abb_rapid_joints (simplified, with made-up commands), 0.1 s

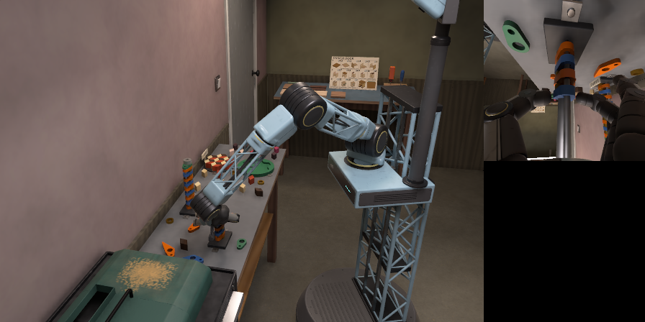R joints -42 57 -26 92 -18 66 49, 675 91 103, -18 -72 -67, 96 -26 3, 40, tips 0 -34 156, 30 96 175, 0 30 160, -30 97 176. Torso joints 556. Base. Camera 708 1483 1017, -8 -90 -43, -99 10 -2
MoveAbsJ [-41.7,56.6,-26.2,91.9,-18.0,65.5,48.6], v10, fine, tool0;
g_MoveTo 40.4;
Set_thumb [0.0,-33.9,156.4];
Set_index [30.3,96.4,175.4];
Set_middle [0.0,29.8,159.6];
Set_ring [-30.3,96.9,175.5];
Set_torso [556.0];
Set_base [0.0,0.0,0.0];

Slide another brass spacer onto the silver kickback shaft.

MoveAbsJ [-41.7,56.6,-26.2,91.7,-18.0,65.8,48.6], v10, fine, tool0;
g_MoveTo 40.3;
Set_thumb [0.0,-33.1,157.5];
Set_index [30.3,116.4,163.4];
Set_middle [0.0,30.4,159.5];
Set_ring [-30.3,113.9,165.5];
